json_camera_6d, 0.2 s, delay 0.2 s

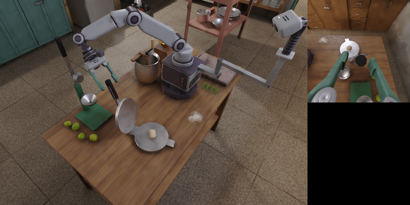R -197 -85 877, 53 83 16, -76 55 -34, 55. Camera 924, 0 -67 -74
{"arm": {"position": [-0.197, -0.085, 0.877], "rotation": [0.368, -0.062, -0.928, -0.761, 0.553, -0.339], "gripper": 0.055}}

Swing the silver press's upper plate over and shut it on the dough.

{"arm": {"position": [-0.182, -0.049, 0.892], "rotation": [0.368, -0.062, -0.928, -0.762, 0.552, -0.339], "gripper": 0.046}}
